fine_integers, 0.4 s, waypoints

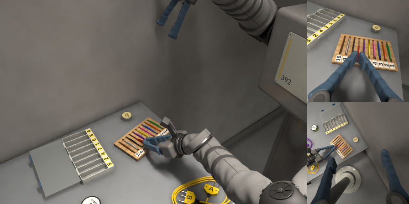R 291 -455 358, 50 -2 -87, -13 -99 -5, 124. L 458 -242 35, 37 -77 -53, -90 -43 0, 2. Camera 728 414 766, -32 -73 -61, -91 40 0
29082,-45499,35785,-30103,2166,-8106,12400,45803,-24166,3504,20055,-12615,11182,185

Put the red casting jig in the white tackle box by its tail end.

29078,-45498,35787,-30103,2165,-8107,12400,48572,-23623,7882,21825,-10996,11552,0
